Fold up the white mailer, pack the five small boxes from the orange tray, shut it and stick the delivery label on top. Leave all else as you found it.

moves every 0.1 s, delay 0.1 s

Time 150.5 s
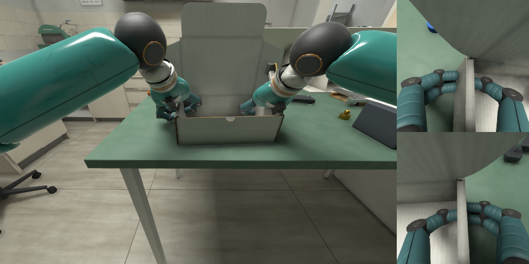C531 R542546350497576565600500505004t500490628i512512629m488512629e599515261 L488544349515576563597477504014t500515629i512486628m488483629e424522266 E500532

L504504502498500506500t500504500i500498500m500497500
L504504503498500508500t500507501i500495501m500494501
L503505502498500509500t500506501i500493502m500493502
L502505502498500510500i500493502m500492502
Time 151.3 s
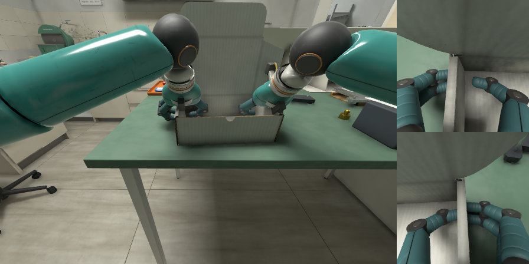C531 R542546350497576565600500505004t500490628i512512629m488512629e599515261 L489547349495581559600503504031t500524629i512475631m488475631e432517272 E500532

L500502501499500502500
hold
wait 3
L500502501
hold
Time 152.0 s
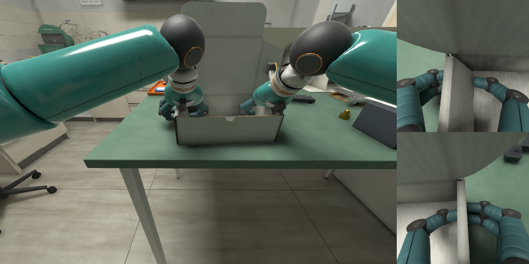C532 R542546350497576565600500505004t500490628i512512629m488512629e599515261 L489547349493581558600506505030t500524630i512477630m488476630e433516273 E500532

L500502501
hold
L500502501
hold
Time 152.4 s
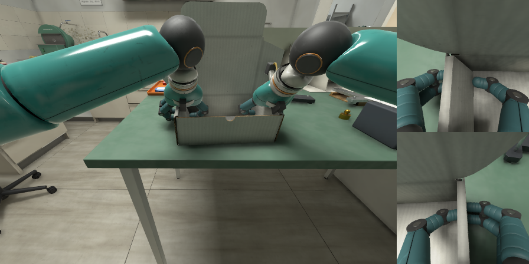C532 R542546350497576565600500505004t500490628i512512629m488512629e599515261 L489547349493581558600506505030t500524630i512477630m488476630e433516273 E500532

Lt500500499i500504500m500504500
Li500505500m500505500
L499502501500500499500i500502500
Li500499500m500505500
